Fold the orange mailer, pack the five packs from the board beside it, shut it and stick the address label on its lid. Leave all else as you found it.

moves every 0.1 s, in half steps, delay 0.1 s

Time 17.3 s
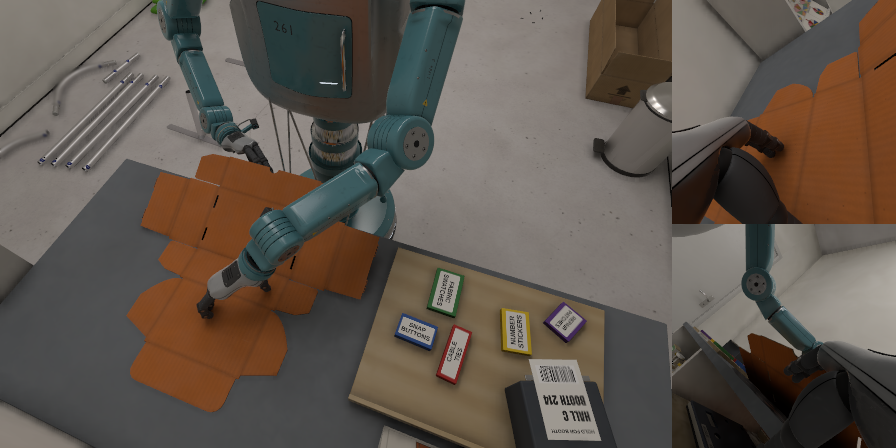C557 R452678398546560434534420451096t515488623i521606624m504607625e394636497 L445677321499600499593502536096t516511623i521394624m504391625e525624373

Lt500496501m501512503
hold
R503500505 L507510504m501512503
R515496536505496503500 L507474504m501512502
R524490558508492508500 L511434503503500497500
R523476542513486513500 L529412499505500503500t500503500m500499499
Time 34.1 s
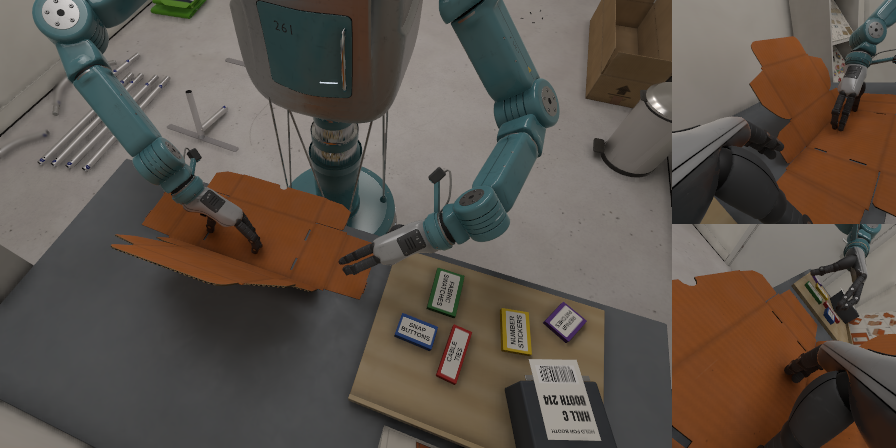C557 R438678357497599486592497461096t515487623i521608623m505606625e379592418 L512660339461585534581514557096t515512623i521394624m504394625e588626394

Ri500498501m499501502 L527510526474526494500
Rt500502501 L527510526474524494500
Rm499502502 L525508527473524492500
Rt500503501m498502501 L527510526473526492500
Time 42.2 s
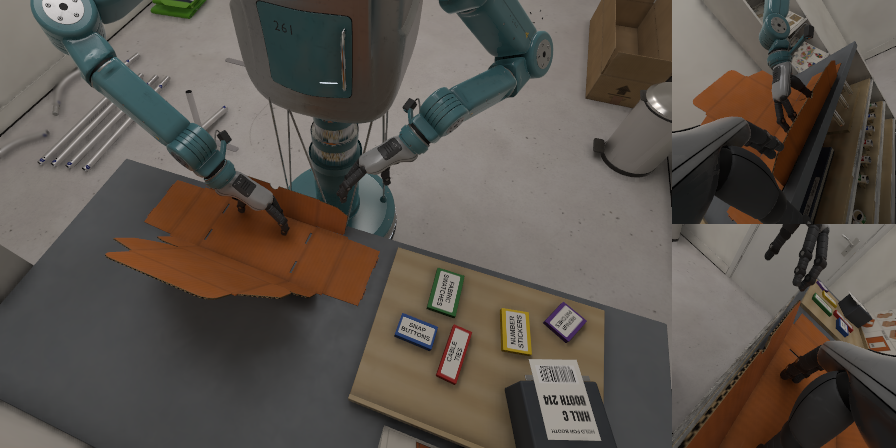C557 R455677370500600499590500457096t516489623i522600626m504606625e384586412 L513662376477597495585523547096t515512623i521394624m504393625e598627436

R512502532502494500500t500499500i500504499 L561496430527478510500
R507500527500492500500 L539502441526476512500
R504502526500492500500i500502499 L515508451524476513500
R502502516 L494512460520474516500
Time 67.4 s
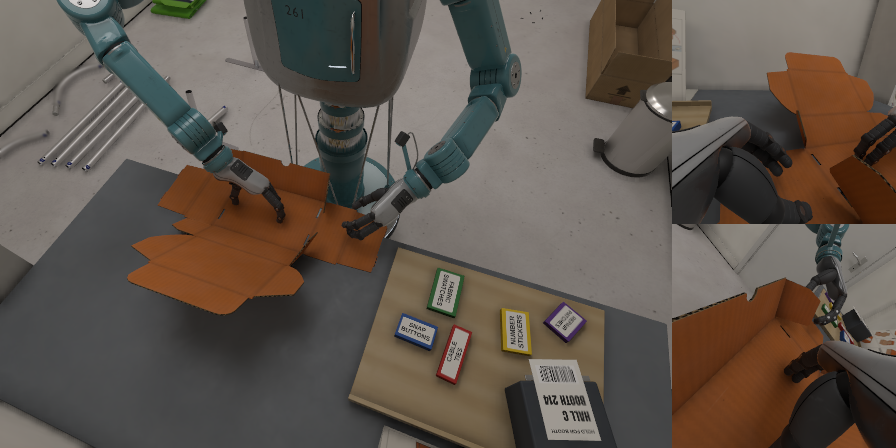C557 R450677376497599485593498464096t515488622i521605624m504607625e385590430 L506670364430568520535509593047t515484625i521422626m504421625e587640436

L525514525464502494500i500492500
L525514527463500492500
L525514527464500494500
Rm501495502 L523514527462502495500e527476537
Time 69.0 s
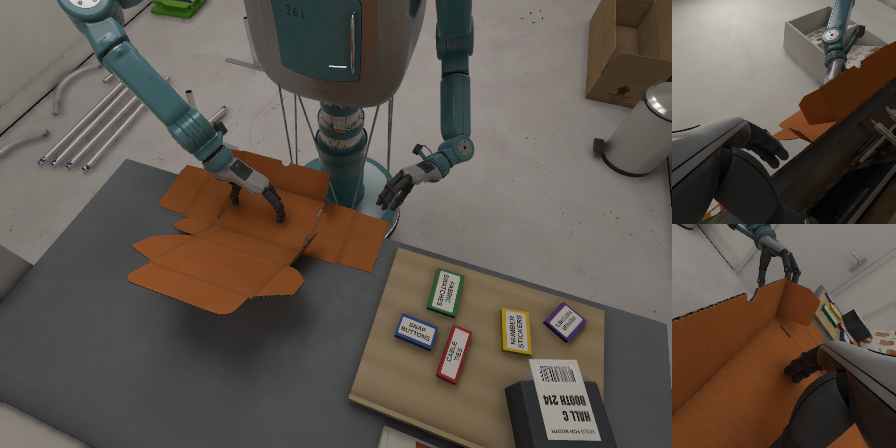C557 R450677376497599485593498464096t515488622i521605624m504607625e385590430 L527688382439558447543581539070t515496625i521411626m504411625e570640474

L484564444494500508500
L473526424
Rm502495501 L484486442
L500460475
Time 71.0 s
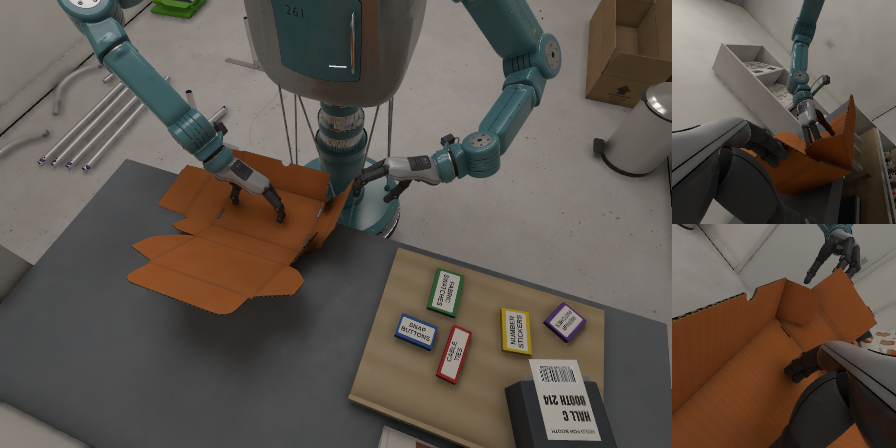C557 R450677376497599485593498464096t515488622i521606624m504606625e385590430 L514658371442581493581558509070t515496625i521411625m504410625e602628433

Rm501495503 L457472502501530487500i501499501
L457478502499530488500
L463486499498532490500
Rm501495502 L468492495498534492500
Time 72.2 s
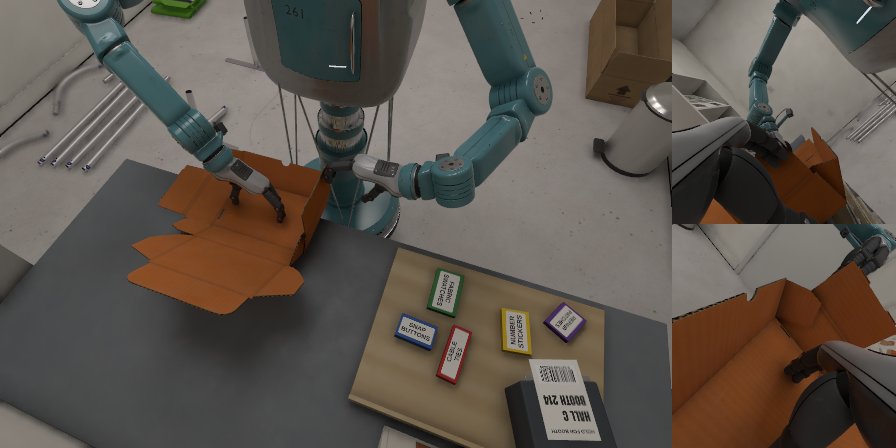C557 R450677376497599485593498464096t515488622i521606624m504606625e385590430 L507655369447582520577557471070t515496625i521411625m505411625e589628407

L577560469511500528500m499500500
L566564474510500526500
L539544482506500517500
Rm502496501 L513518493
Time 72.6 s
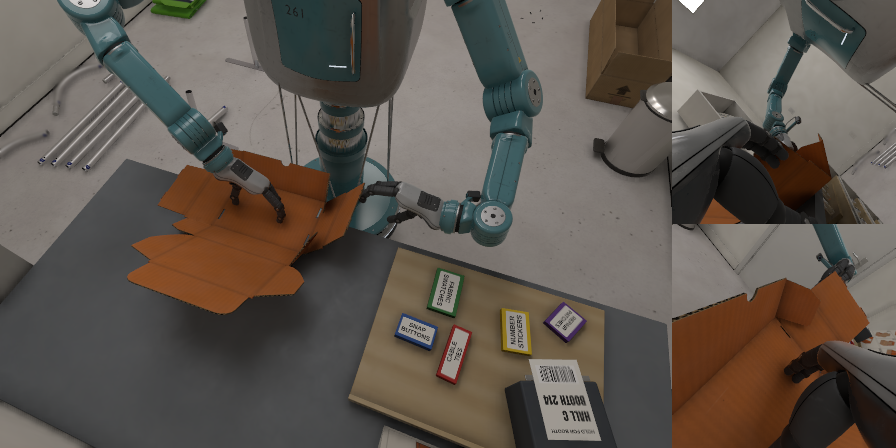C557 R450677376497599485593498464096t515488622i521606624m504606625e385590430 L519665365433570525565571475070t515496625i521411625m504411625e586631408

hold
hold
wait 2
Rm501496502
hold
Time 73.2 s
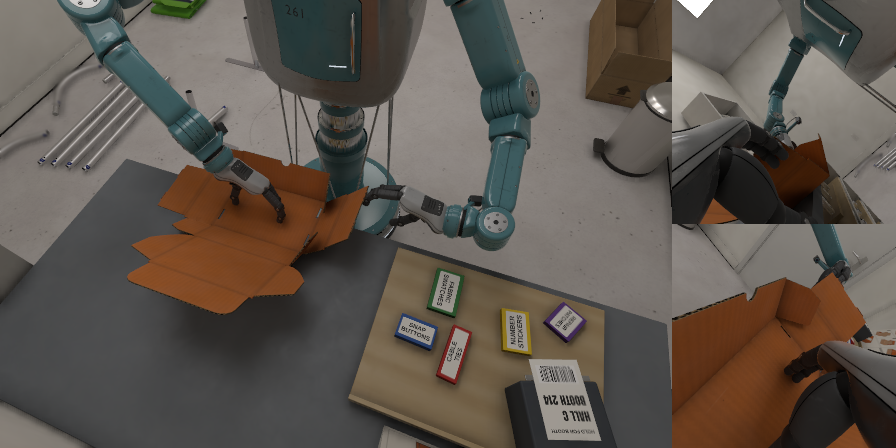C557 R450677376496599485593498464096t515488622i521606624m504606625e385590430 L520666365433570525565572475070t515496625i521411625m504411625e585632407

hold
hold
hold
hold
hold
hold
Rm502495502
hold
hold
hold
hold
hold
hold
hold
hold
hold
hold
Rm501496502
hold
hold
hold
Rm501496502
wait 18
Rm501496501
hold
hold
hold
hold
hold
hold
hold
hold
hold
hold
hold
hold
hold
Rm502496502
hold
hold
hold
hold
Rm501496502
hold
hold
hold
hold
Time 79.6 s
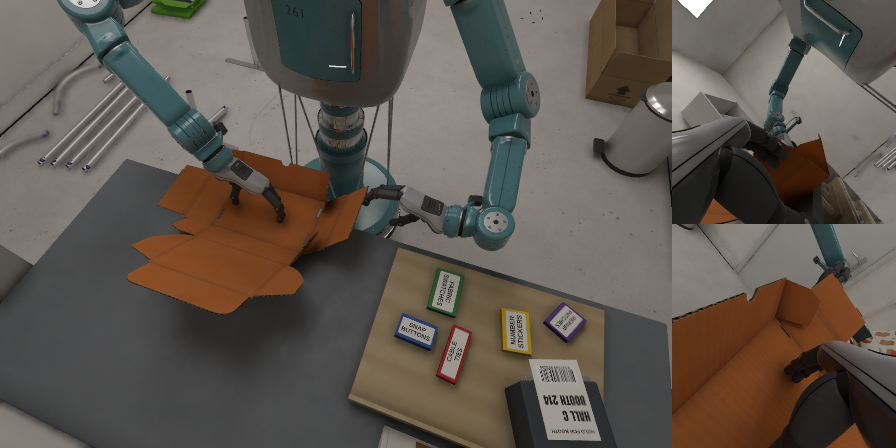C557 R450677376497599485593498464096t515488622i521606624m504606625e385590430 L520666365433570525565572475070t515496625i521411625m504411625e585632407

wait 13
Rm501496501
hold
hold
hold
hold
hold
hold
hold
hold
Rm501496502
hold
hold
hold
hold
hold
hold
hold
hold
hold
Rm502496502
hold
hold
hold
hold
hold
Rm501496502
hold
hold
hold
R477494508507502502500 L502502500514492507500
R450466508507504502500 L502504501526484512500
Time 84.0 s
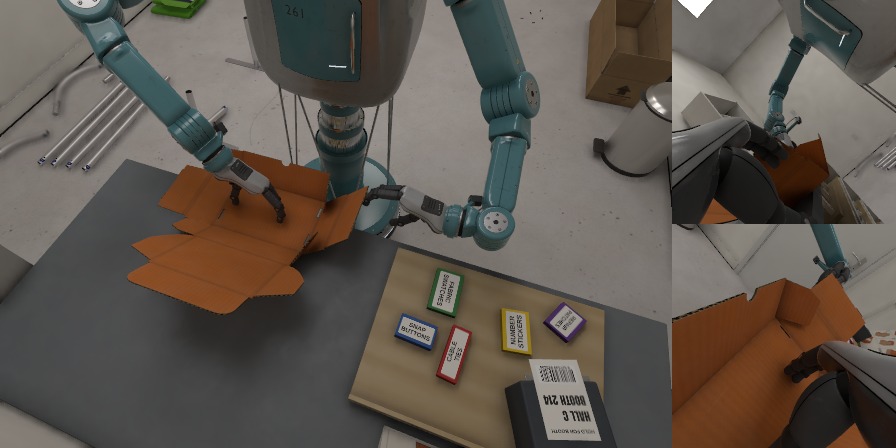C557 R450677376497599485593498464096t516489622i521606624m504607626e385590430 L520666364432569526565572476070t515496625i521411625m504411625e585632407

R425458514502504501500t500499501 L503504505530480513500
R412472529502504500500t497497501m499502499e444484565 L502502508528480514500e501510522
R415486533502514491500t497497500m499503498e448498572 L503502505529482516500e501510522
R428490524504524483500m499503498e456506572 L503504505529482516500
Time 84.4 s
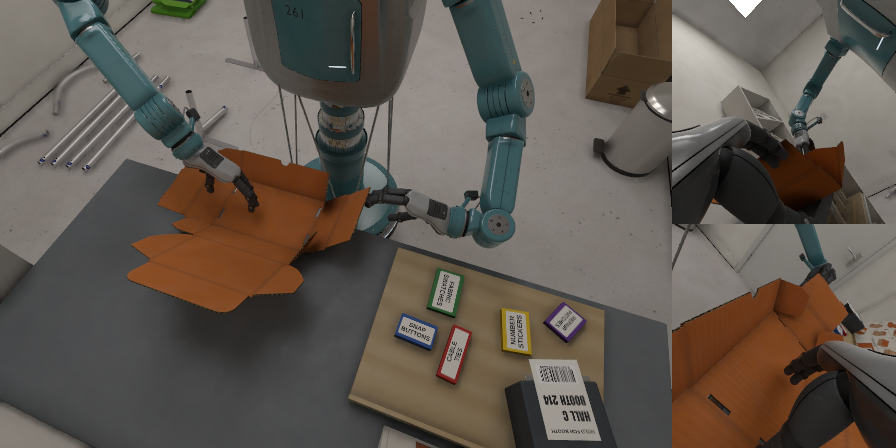C557 R433671380496599488592498460096t517489623i521606624m505604627e376586440 L520666366422555529558581502070t515496625i521411625m504411625e585634411

R441494519505528480500t499499500 L503504505530482515500
R452496514505530480500 L502504508530482513500
R458496512504532481500 L502504508528480514500
R458496512503532479500 L502504508529480516500
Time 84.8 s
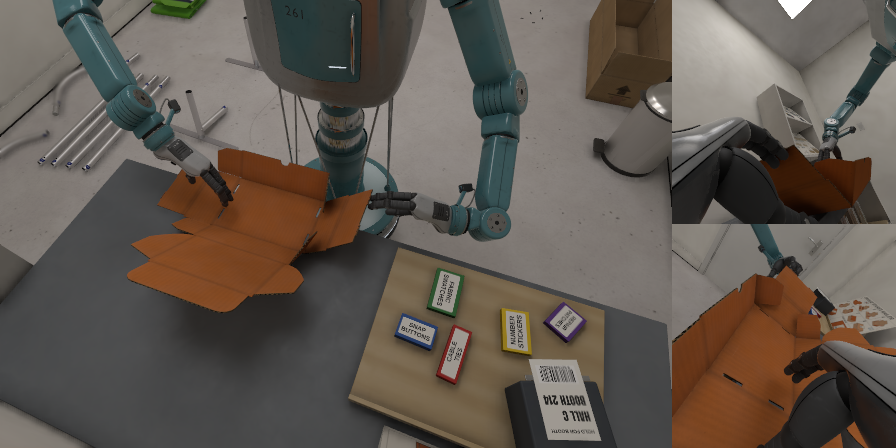C557 R422669384508599490580488441096t515488623i521606624m504606625e368588454 L520666367413540528547584527070t515496625i521411625m504411625e584637417

R458496514505532478500 L503504505530482515500e482522544
R458498512505532480500 L502504508530482515500e474526547
R458498512504532481500 L502504508528482514500e473522552
R458498512503532479500 L502504508528482514500e473520552
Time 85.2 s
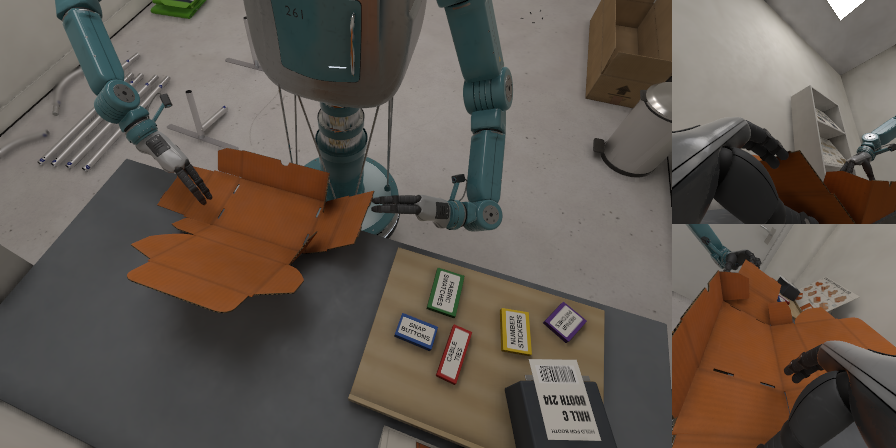C557 R413668387521597490561479424096t515488623i521606624m504606625e365591465 L520666368405524522532580551070t515496625i521411625m504411625e581642426

R463498509503532479500 L502502508529480516500e474518554
R468500506505530478500 L500502508529480516500e476514553
R477502499505530480500 L502502508530482515500e472514554
R486504491504532481500 L502504510530482515500e470512555
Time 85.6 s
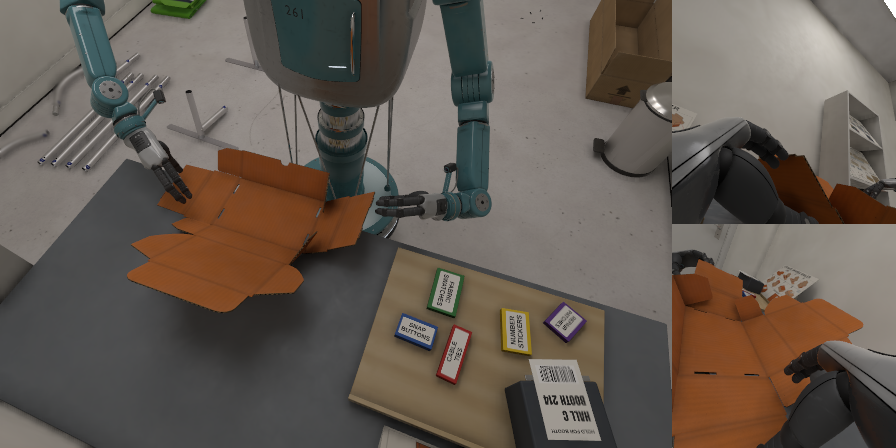C557 R406668388534593487538474411096t515488623i521606624m504606625e363594474 L521665369401510512515570570070t515496625i521411625m504411625e576645438

R493504487503532479500 L500504510528480514500
R495506487505532478500 L500502508526482514500
R495508487505532480500e507524511 L501502506517490510500
R496508484504530481500e506524509 L500502502507496502500
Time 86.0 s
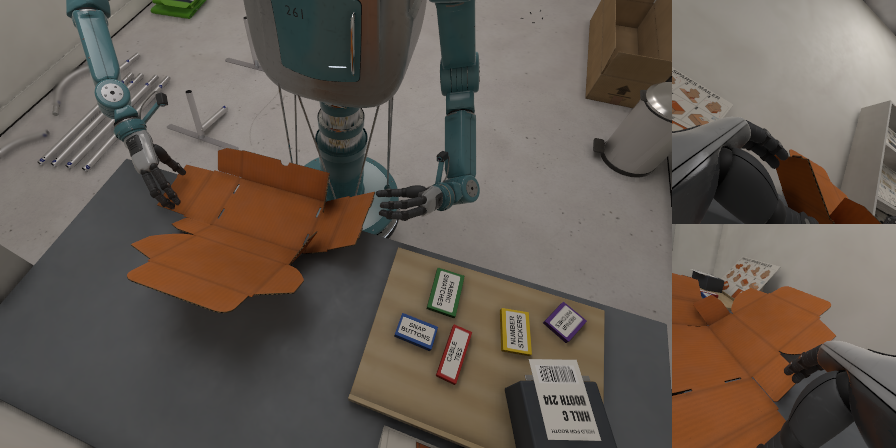C557 R404668386544588481512473404096t515488623i521606624m504606625e364596477 L521665371400498500499555584070t515496625i521411625m504411625e571647449

R498506484504530481500e505518505
R496506484504532481500
R497506486503532479500
R497508488505532478500 L500500500
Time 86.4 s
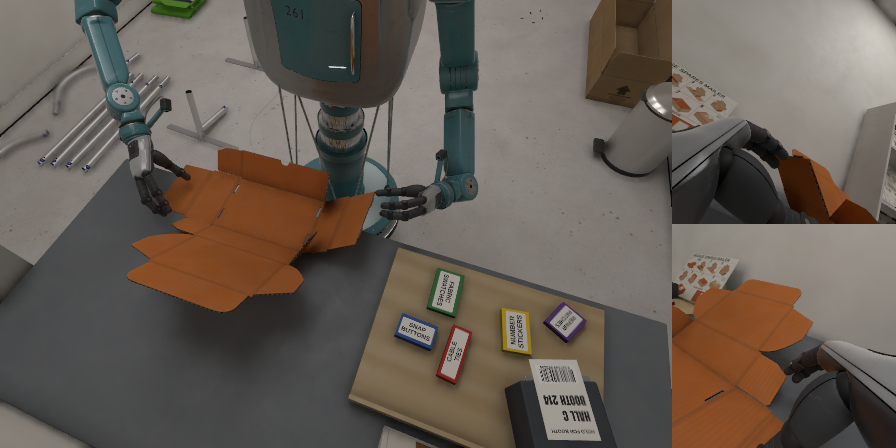C557 R404669382551581472486476404096t515488623i521606624m504606625e365600478 L521666371400498499498553585070t515496625i521411625m504411625e571647451

R497506486505532480500
R496506484504532481500
R499508486503532479500
R499508488504530481500
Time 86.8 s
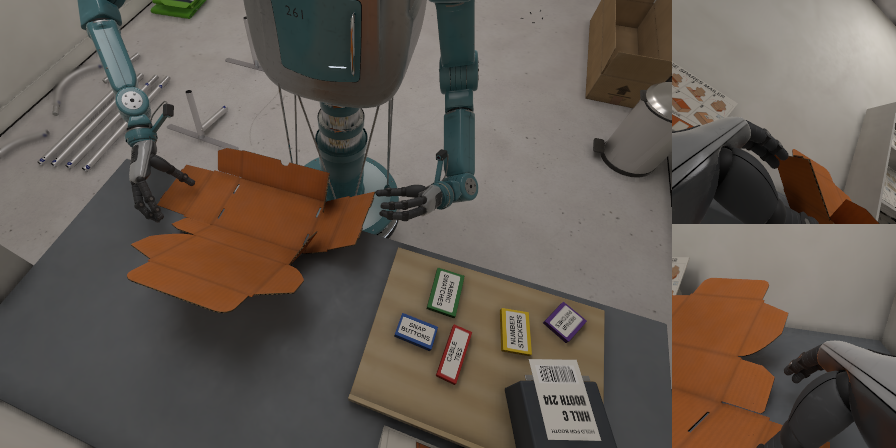C557 R403670378556574462460484410096t515488623i521606624m504606625e366602477 L521665371400498499498554584070t515496625i521411625m504411625e571647451

R498504492503518489500
hold
hold
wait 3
L500498502
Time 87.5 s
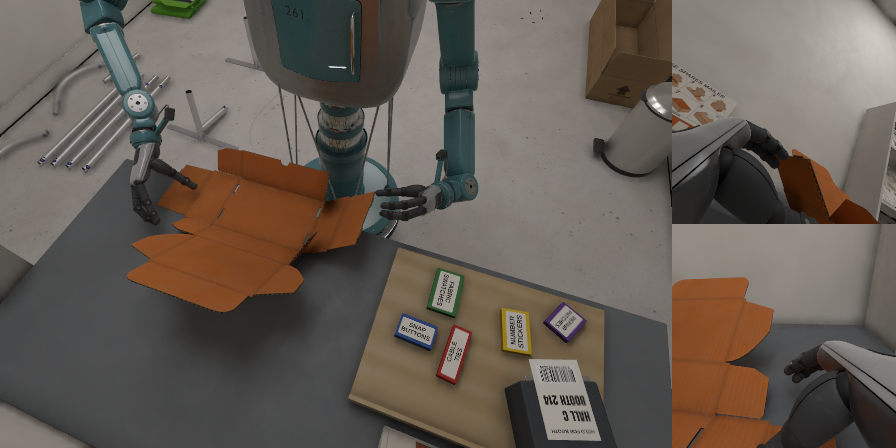C557 R403671377556571457450488414096t515488623i521606624m504606625e366603476 L521666371400498499498554584070t515496625i521411625m504411625e571647450

R500500502
hold
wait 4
B500499500
B500498500
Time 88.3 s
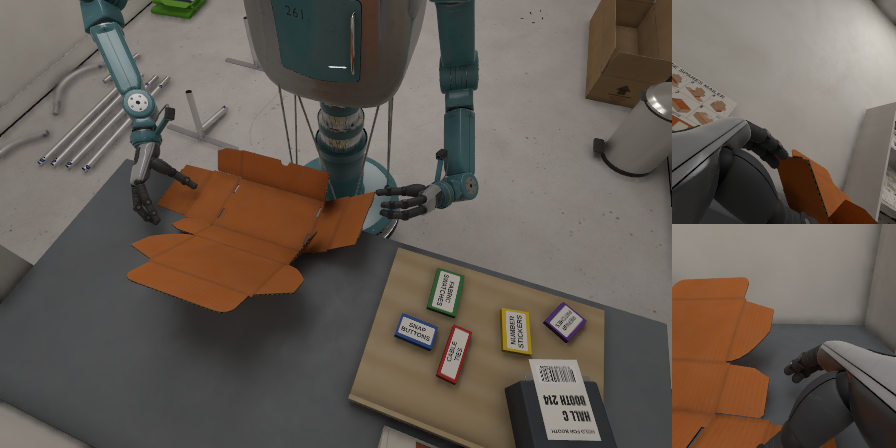C557 R403671377556571457450488414096t515488623i521606624m504606625e366603476 L521665371400498499498554584070t515496625i521411625m504411625e571647451

R500500500 B500497500
B500496500
B500496500
B500496500
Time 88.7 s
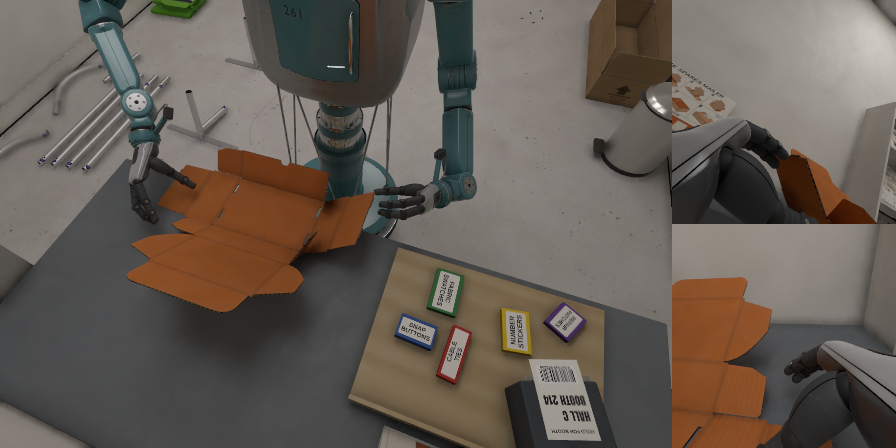C557 R402671378556571457450488414096t515488623i521606624m504606625e365603476 L520665371400498499498554584070t515496625i521411625m504411625e570647451

B500496500
B500495500
B500495500
R500500500 B500495500
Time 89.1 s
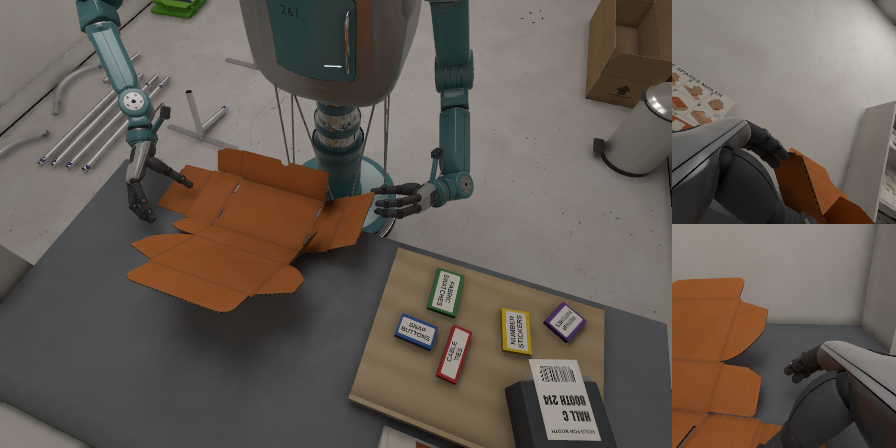C557 R400671378556571457450488414096t515488623i521606624m504606625e363603477 L518665372400498499498554584070t515496625i521411625m504411625e568647452

B500495500
B500495500
B500495500
B500496500
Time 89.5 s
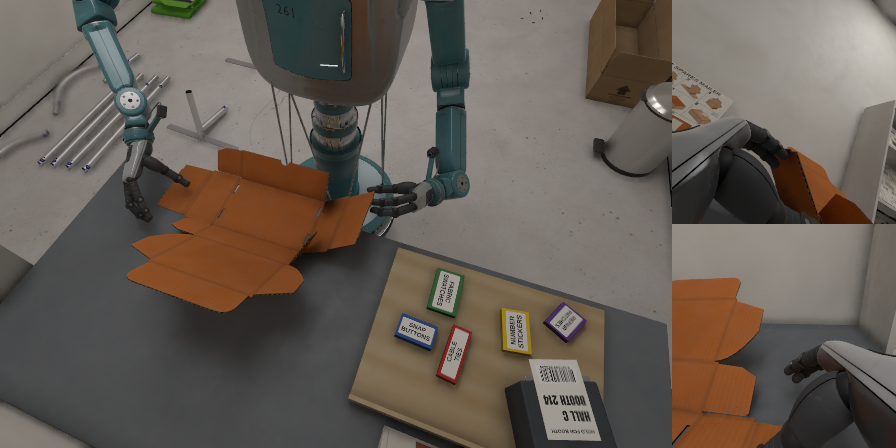C557 R398671379556571457450488414096t515488623i521606624m504606625e361603478 L516665373400498499498554584070t515496625i521411625m504411625e566647453

B500497500
B500497500
hold
B500498500
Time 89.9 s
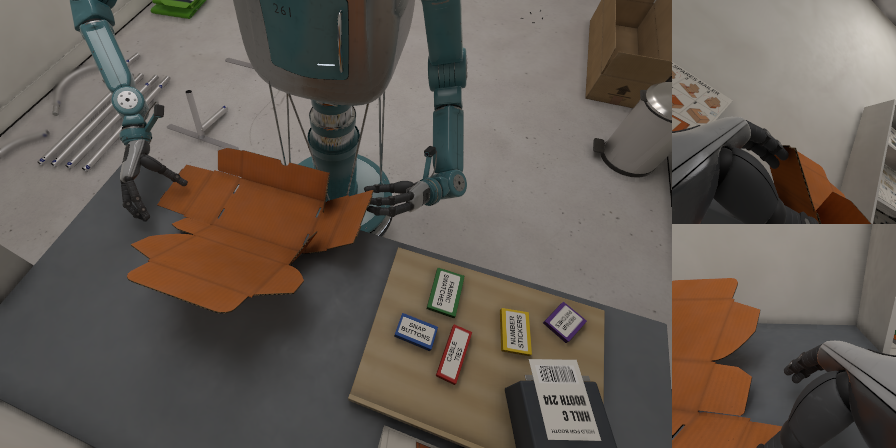C557 R397671380556571457450488414096t515488623i521606624m504606625e359603478 L514665373400498499498554584070t515496625i521411625m504411625e564647453

hold
hold
hold
hold
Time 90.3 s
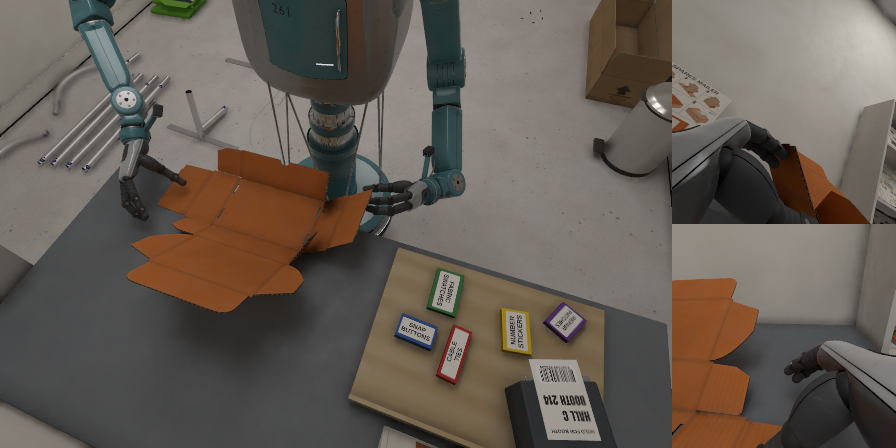C557 R396671380556571457450488414096t515488623i521606624m504606625e359603478 L514665374400498499498554584070t515496625i521411625m504411625e564647454

hold
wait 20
R522506489
R542514477
R550520476
